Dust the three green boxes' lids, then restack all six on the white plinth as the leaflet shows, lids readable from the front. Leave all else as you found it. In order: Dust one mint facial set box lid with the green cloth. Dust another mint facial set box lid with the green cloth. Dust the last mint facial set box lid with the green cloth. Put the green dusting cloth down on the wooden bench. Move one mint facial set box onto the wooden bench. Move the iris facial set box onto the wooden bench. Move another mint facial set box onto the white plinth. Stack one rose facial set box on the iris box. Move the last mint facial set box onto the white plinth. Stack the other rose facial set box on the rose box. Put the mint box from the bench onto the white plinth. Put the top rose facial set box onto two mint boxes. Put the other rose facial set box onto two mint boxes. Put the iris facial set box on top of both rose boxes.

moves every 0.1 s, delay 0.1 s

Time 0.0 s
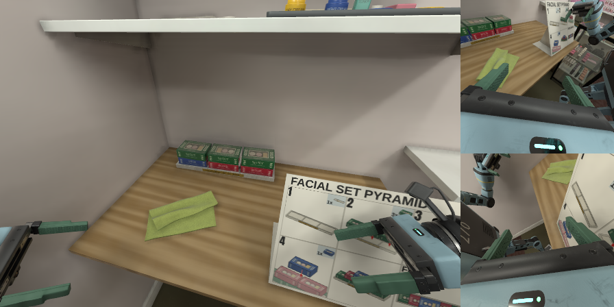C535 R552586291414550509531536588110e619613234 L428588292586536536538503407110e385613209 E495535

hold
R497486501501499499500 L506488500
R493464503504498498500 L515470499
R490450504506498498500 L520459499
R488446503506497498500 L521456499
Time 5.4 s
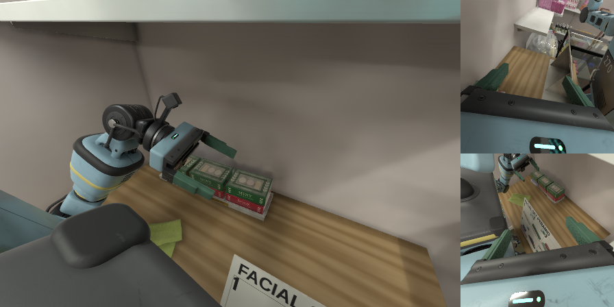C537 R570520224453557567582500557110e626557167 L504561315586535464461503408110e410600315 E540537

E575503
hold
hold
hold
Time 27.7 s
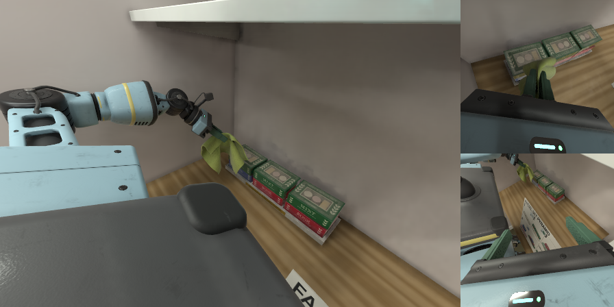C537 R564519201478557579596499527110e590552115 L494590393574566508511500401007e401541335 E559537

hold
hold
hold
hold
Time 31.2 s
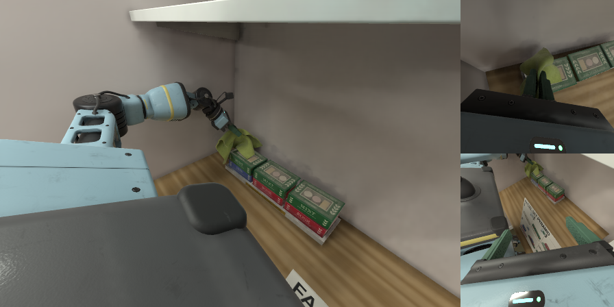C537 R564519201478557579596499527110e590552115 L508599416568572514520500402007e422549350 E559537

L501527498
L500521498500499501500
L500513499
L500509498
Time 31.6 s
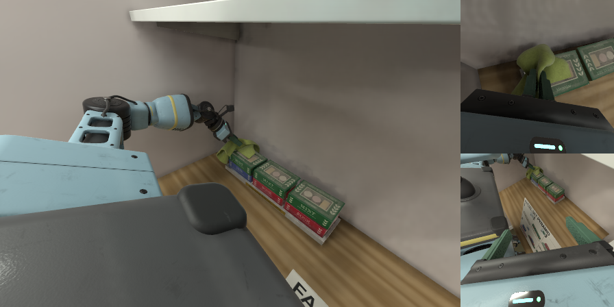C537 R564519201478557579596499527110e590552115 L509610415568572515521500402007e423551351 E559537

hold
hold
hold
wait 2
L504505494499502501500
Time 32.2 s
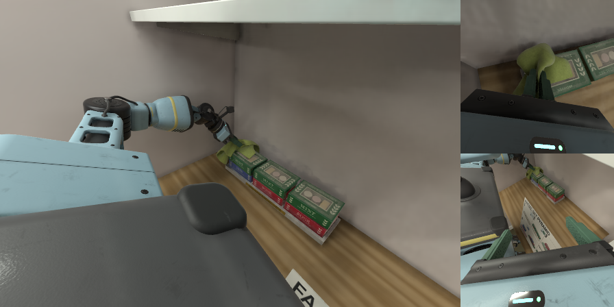C537 R565520201478557579596499527110e590552116 L509611416568572516521501402007e423551352 E559537

L510503489499505500500
L518503481499511499500
L524503473499516498500
L525503466500519497500
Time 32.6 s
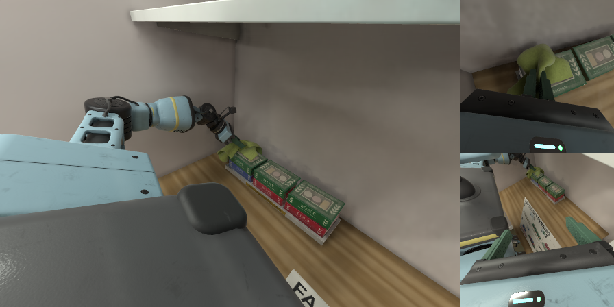C537 R564519201478557579596499527110e590552116 L513610412570571511514501401007e424552352 E559537

L523503462499520496500
L525503463499521496500
L527501467499521496500
L523494474499516497500
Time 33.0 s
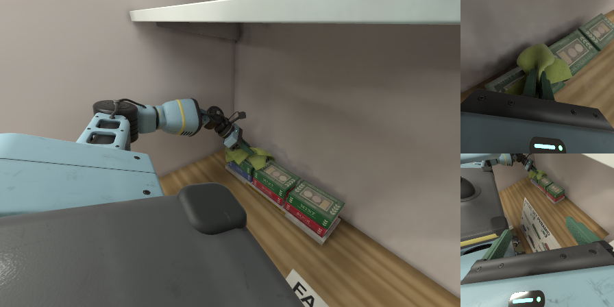C537 R564519201478557579596499527110e590552116 L523610398574566491487501401007e428554353 E559537

L517487480499511498500
L514489482499509498500
L515496481499508498500e509500503
L511507487499506498500
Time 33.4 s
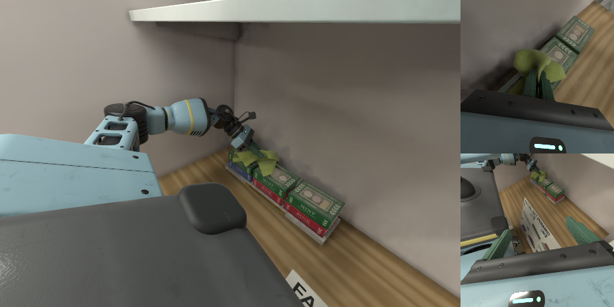C537 R564519201478557579596499527110e590552115 L532607389573564476469501405007e432556355 E559537

L506514494499503499500
L506513494499503500500
L509505491500504500500
L516503483500508500500
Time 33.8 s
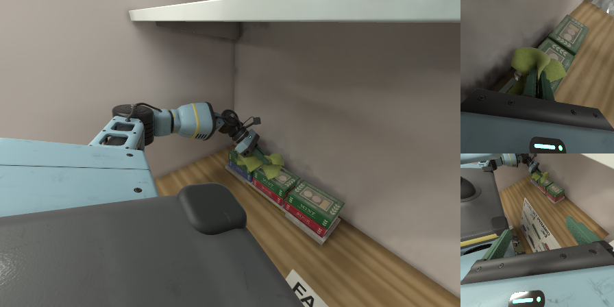C537 R564519201478557579596499527110e590551115 L536610384573562471463500407007e436557356 E559537

L522503475499510499500
L523503468499510499500
L522502465499509500500
L525502465499508500500
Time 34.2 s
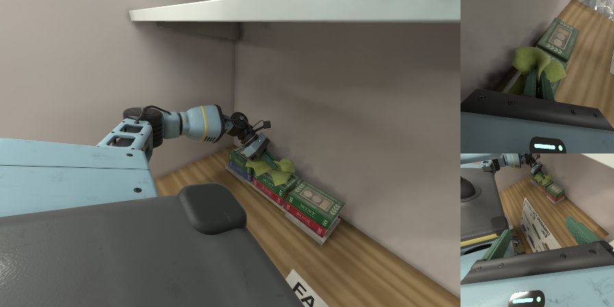C537 R564519201478557579596499527110e590552115 L544610375570560462452501412007e441560357 E559537

L527501469499506499500
L523494477499504499500
L518487484500503500500
L516488484500503500500
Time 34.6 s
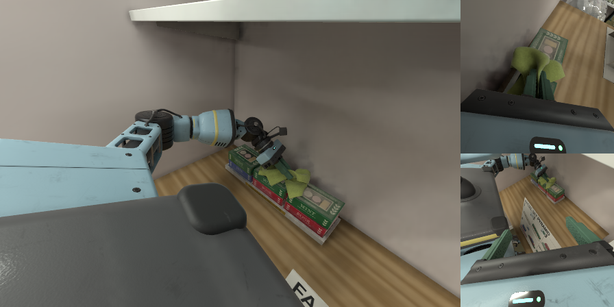C537 R564519201478557579596499527110e590552115 L554609363567559455444500417007e448562358 E559537

L515497483
L511508487499502499500
L506515493e507504500
L506512495
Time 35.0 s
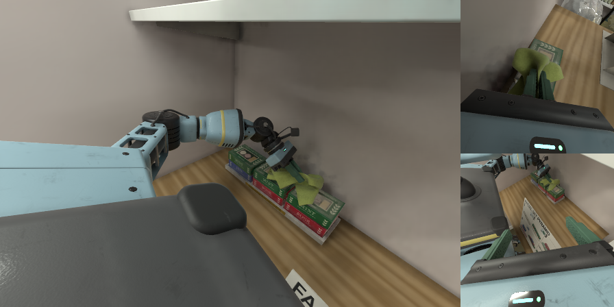C537 R564519201478557579596499527110e590552116 L560608357566559453442500419007e453563358 E559537

L510504492500501500500
L517503484500503500500
L522503476500504499500
L523502469499504499500
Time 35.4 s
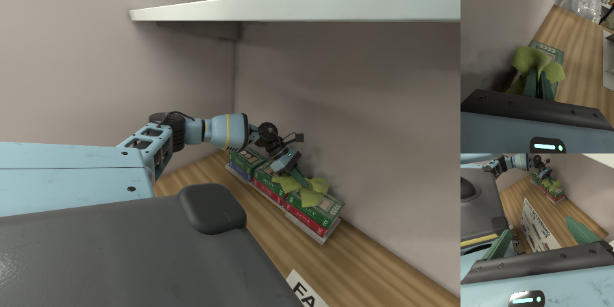C537 R564519201478557579596499527110e590551115 L565610353566558451440500420007e457564358 E559537

L522502465499504500500
L524502465499504500500
L526500469499504500500
L518485480
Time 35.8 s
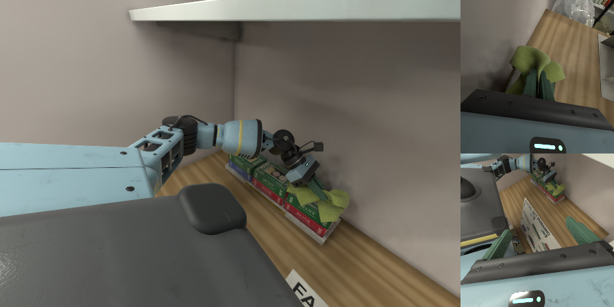C537 R564519201478557579596499527110e590551115 L575610339563556447436500424007e466567358 E559537

L507468491e505484502
L500460496e497479504
L496461497
L488470500500499500500
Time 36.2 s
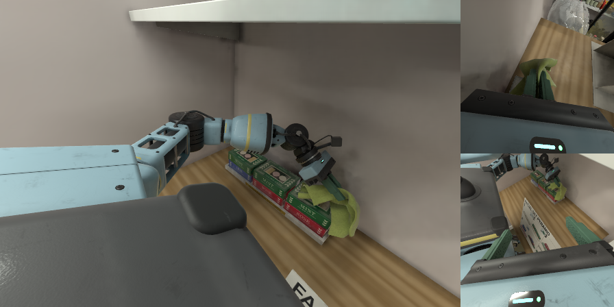C537 R564519201478557579596499527110e590552115 L580599334563556445434500425007e469562358 E559537

L479476505501497500500
L466488508501495501500
L456496511500494501500
L451501513500493501500
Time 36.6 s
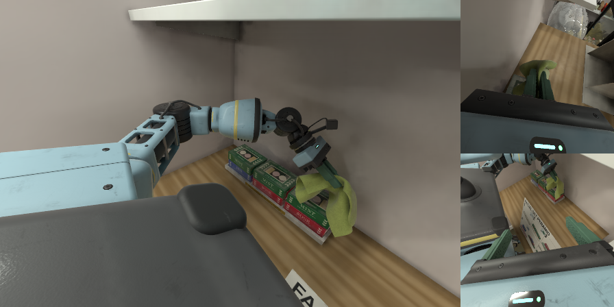C537 R564519201478557579596499527110e590551115 L570589335565557449438500422007e458556360 E559537

L450501514500493501500
L451501513500493501500
L451501513500493501500
L450501513501493501500
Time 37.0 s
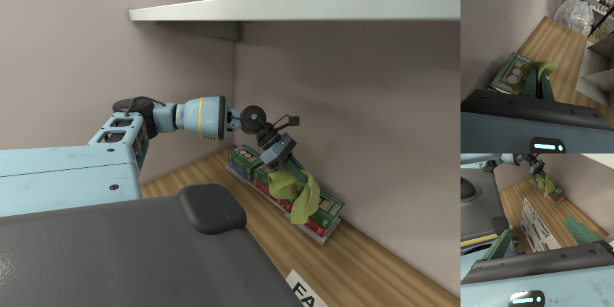C537 R564519201478557579596499527110e590551115 L549589340569558456447500415007e435553356 E559537

L450502513501493501500
L451502513500493501500
L451502514500494501500
L450501514500494501500e460490469
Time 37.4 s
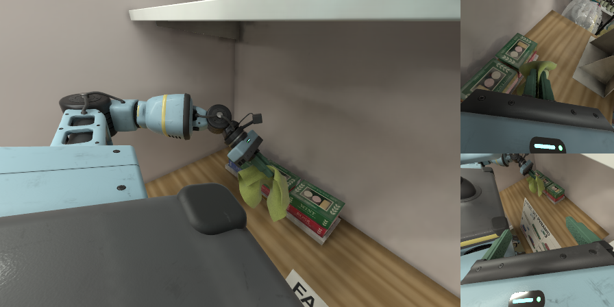C537 R564519201478557579596499527110e590551115 L527589346573559465456500410007e414546346 E559537

L452501513500493501500e464493468
L461501510500494501500
L473501507500496501500
L486501504
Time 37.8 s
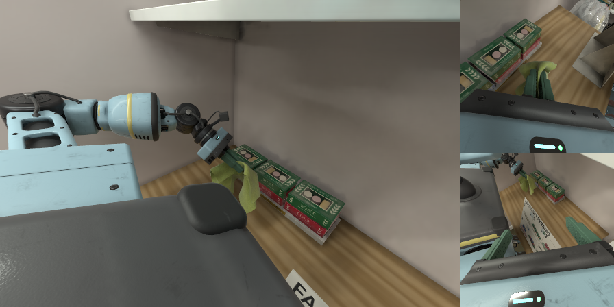C537 R564519201478557579596499527110e590551115 L507590351575560472465500406007e399543333 E559537

hold
hold
hold
hold
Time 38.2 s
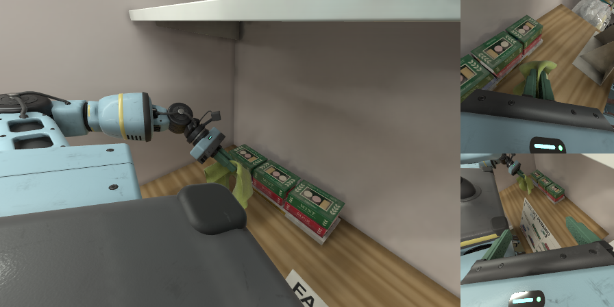C537 R564519201478557579596499527110e590551115 L503590352575560473466500406007e397542330 E559537

hold
hold
hold
hold
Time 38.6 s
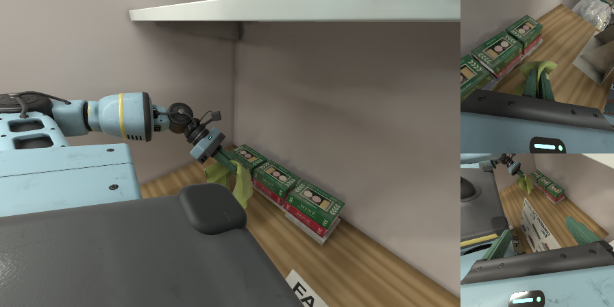C537 R564519201478557579596499527110e590551115 L504590352575560473466500406007e397542330 E559537

hold
hold
hold
hold
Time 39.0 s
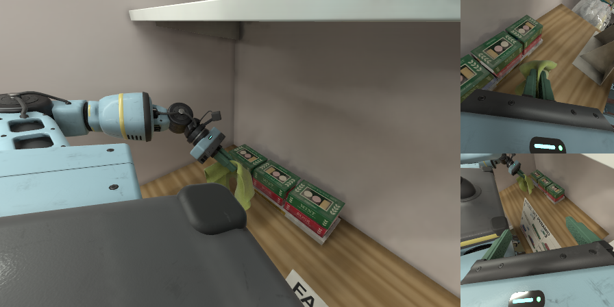C537 R564519201478557579596499527110e590551115 L504590352575560473466500406007e397542330 E559537

hold
hold
hold
hold
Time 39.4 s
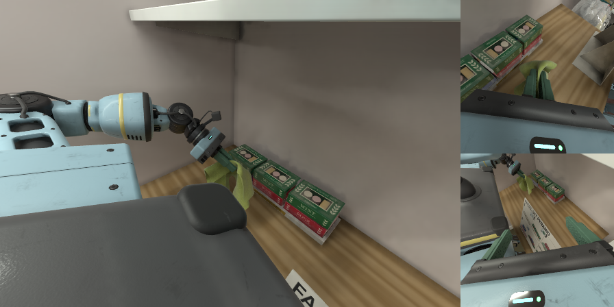C537 R564519201478557579596499527110e590551115 L504590352575560473466500406007e397542330 E559537

hold
hold
hold
hold
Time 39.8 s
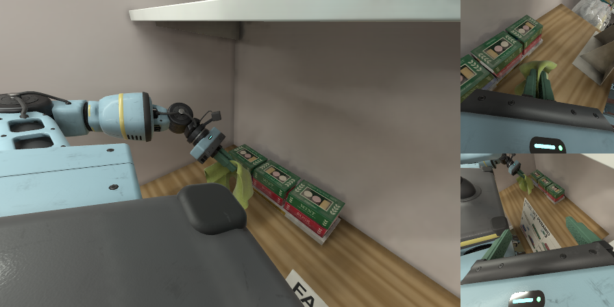C537 R564519201478557579596499527110e590551115 L504590352575560473466500406007e397542330 E559537

hold
hold
hold
hold
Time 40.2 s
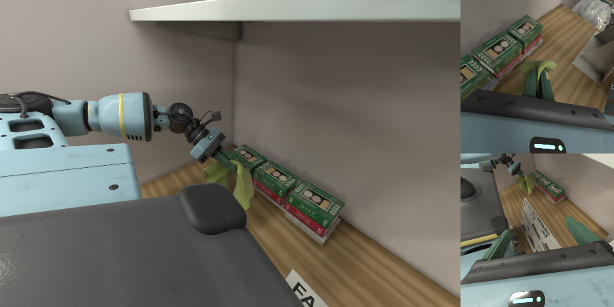C537 R564519201478557579596499527110e590551115 L504590352575560473466500406007e397542330 E559537

hold
hold
hold
hold
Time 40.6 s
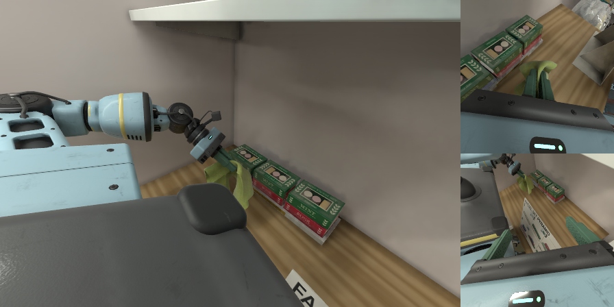C537 R564519201478557579596499527110e590551115 L504590352575560473466500406007e397542330 E559537

hold
hold
hold
hold
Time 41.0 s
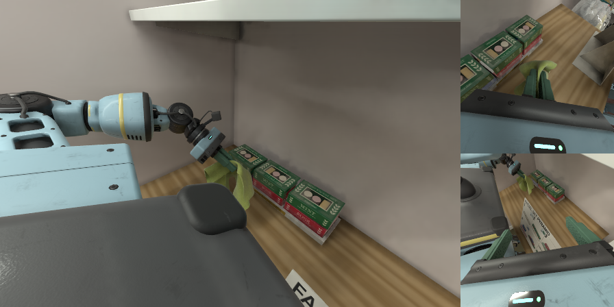C537 R564519201478557579596499527110e590551115 L504590352575560473466500406007e397542330 E559537

hold
hold
hold
hold
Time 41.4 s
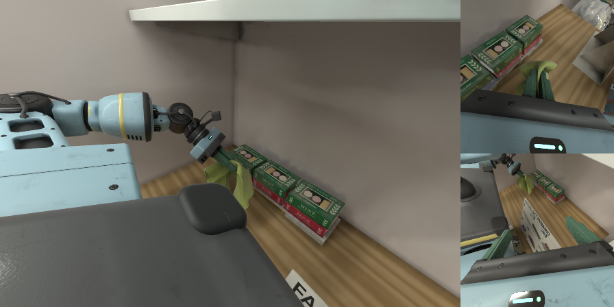C537 R564519201478557579596499527110e590551115 L504590352575560473466500406007e397542330 E559537

hold
hold
hold
hold
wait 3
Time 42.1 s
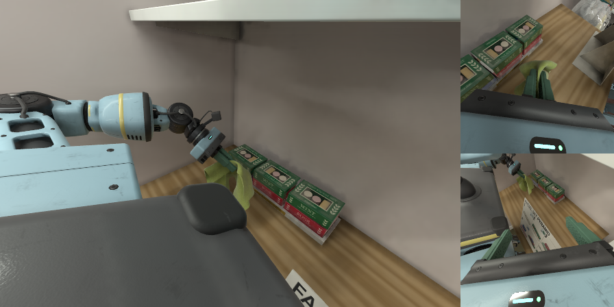C537 R564519201478557579596499527110e590551115 L504590352575560473466500406007e397542330 E559537

hold
hold
hold
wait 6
L500497524500493502500
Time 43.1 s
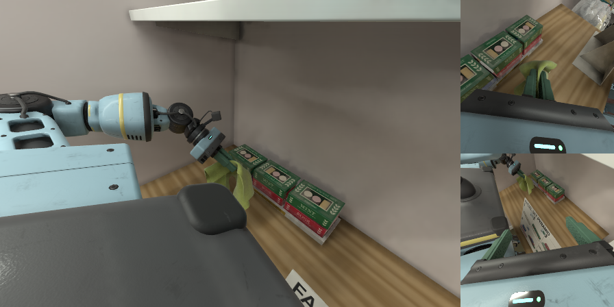C537 R564519201478557579596499527110e590551115 L504590352575560473466500406007e397542330 E559537

L501495549501486504500
L501495559501484505500
L501496559500484505500
L500496558500484505500
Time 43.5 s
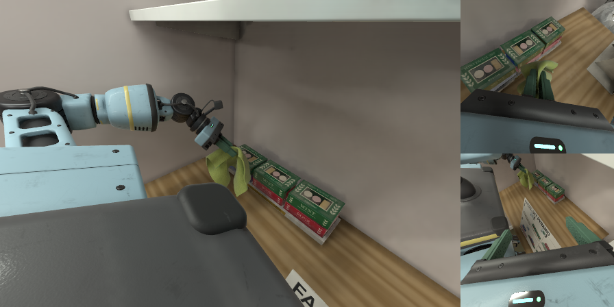C537 R564519201478557579596499527110e590551115 L503588371575565487484499401007e400541333 E559537

L500495558501484505500e517505516
L500495558501484505500
L500495558501484504500
L502503552501485504500
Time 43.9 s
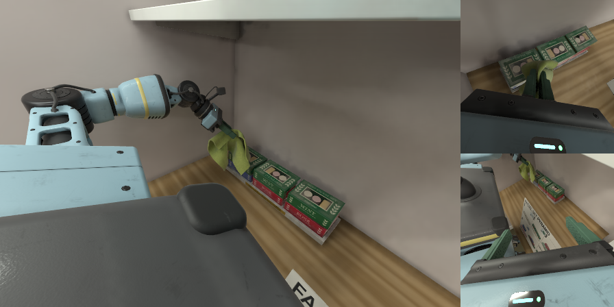C537 R564519201478557579596499527110e590551115 L503586396572570504507499400007e407542340 E559537

L505512544501488504500
L510525530501493502500
L513536518
L512537509
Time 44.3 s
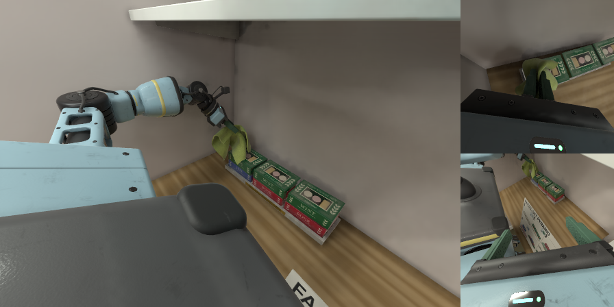C537 R564519201478557579596499527110e590551115 L505593412568572514520500402007e416546347 E559537

L508534504
L505529500
L503527498
L502520498
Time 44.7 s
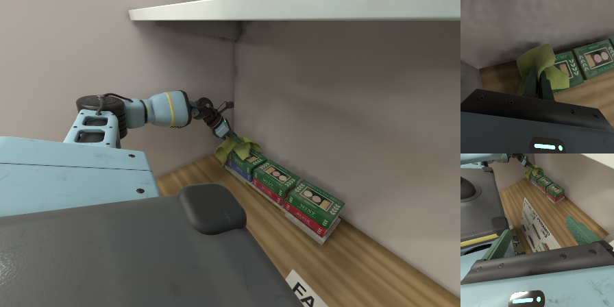C537 R564519201478557579596499527110e590551115 L509607414568572514521500402007e421550350 E559537

L500513498
L499508499
hold
L500507500
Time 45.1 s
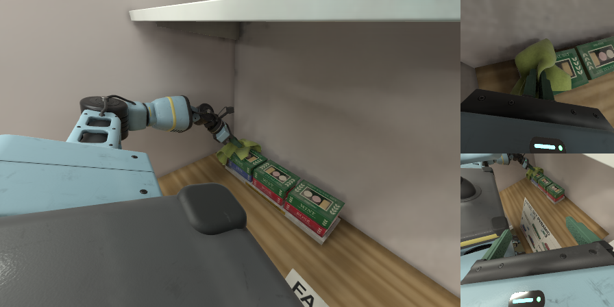C537 R564519201478557579596499527110e590551116 L509610414568571515521501402007e422551351 E559537

hold
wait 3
L503505502
L508503505
L512503507
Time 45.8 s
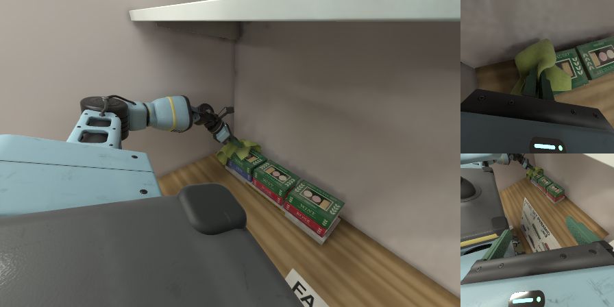C537 R564519201478557579596499527110e590551116 L509610414568572515521501402007e423551351 E559537

L512504505
L500504499
L488503492
L482504485
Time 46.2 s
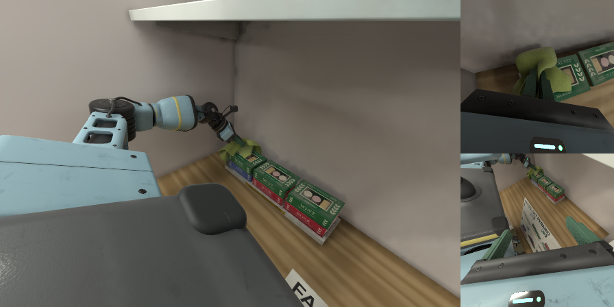C537 R564519201478557579596499527110e590551115 L512610416568572515521501402007e425552352 E559537

L483504482
L496504482499502500500
L510504483499506500500
L523504481499513499500
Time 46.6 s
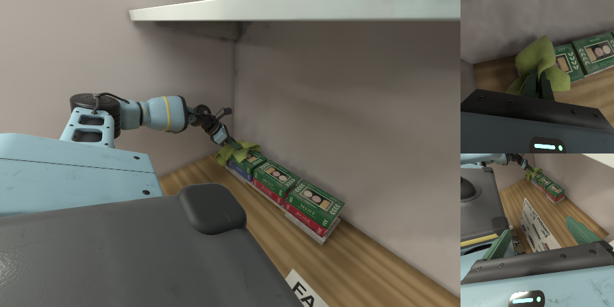C537 R564519201478557579596499527110e590551116 L507610409569571515520501402007e419548349 E559537

L530503477499518497500
L529503470499521496500
L524503466499522496500
L518503466499520496500
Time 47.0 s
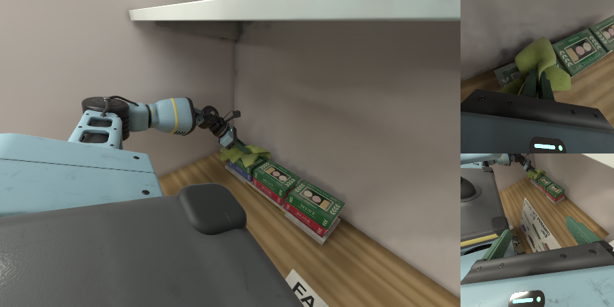C537 R564519201478557579596499527110e590551115 L518610400573568499498501400007e423551351 E559537

L514503472499516497500
L517503486499511499500
L520503501499506500500e522508508
L520503512
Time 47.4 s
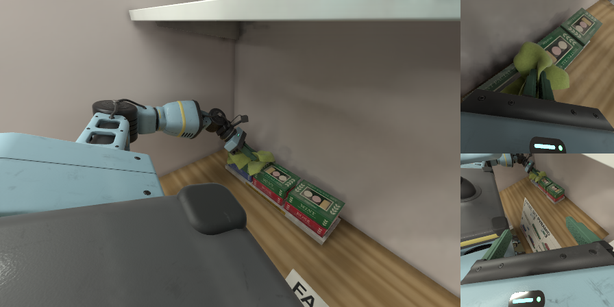C537 R564519201478557579596499527110e590551116 L525610391574565482476501403007e428554353 E559537

L517502516
R500501501499500501500 L507503507500500501500
L497502497
R500499500500500500500 L495494491500501500500
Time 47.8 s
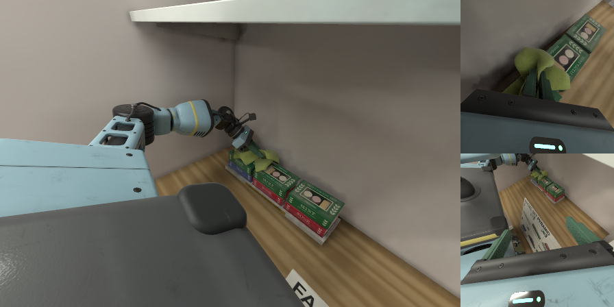C537 R564520201478557579596500527110e590552115 L531611395574565481474500403007e435557356 E559537

L500488488499502500500
R500500500 L509489480499505498500
L515497474499507497500
L512509480499506498500
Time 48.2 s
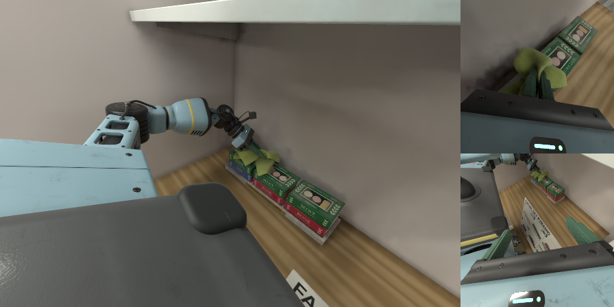C537 R564519201478557579596500527110e590551115 L532607390574564478471500404007e433556355 E559537

L506516491
L505512500500501499500
L507504504
L510503506
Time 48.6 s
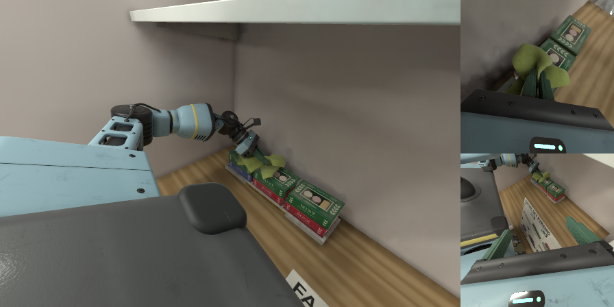C537 R564519201478557579596500527110e590552115 L536611385574562474466501406007e435558356 E559537

L511503506500501501500
L500503500
L487503492
L481503485
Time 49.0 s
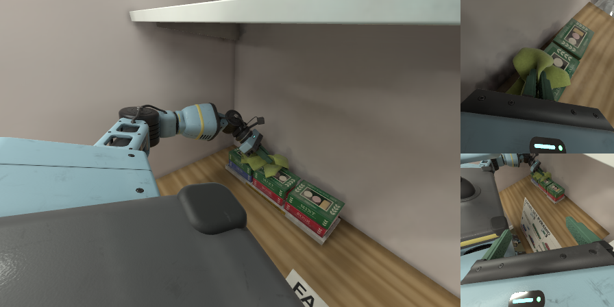C537 R564520201478557579596500527110e590552115 L538611386574562473465501406007e438559356 E559537

L483503482
L496503484499502501500
L510503485499505500500
L522503482499507500500
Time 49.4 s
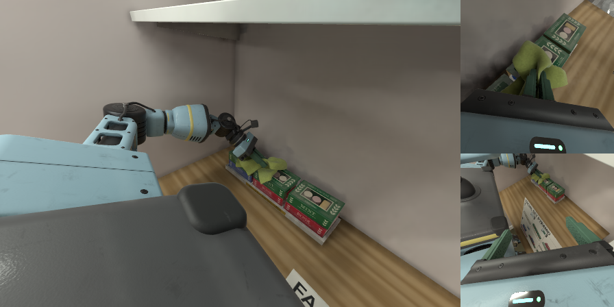C537 R564520201478557579596500527110e590552115 L533611380574562473465501406007e431556355 E559537

L529503478499508500500
L528503472499506500500e519506505
L523503468500503499500e511501503
L517503468499502499500
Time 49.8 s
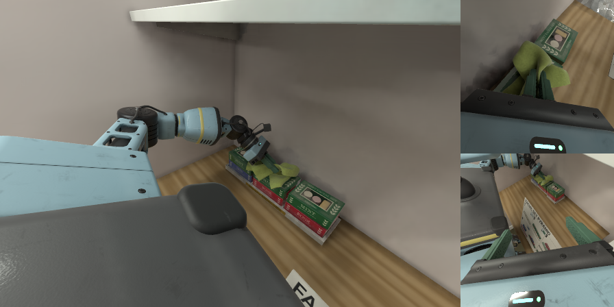C537 R564519201478557579596500527110e590551115 L544611371572560466457500410007e438559356 E559537

L514503474
L516503488
L519503503
L520503513
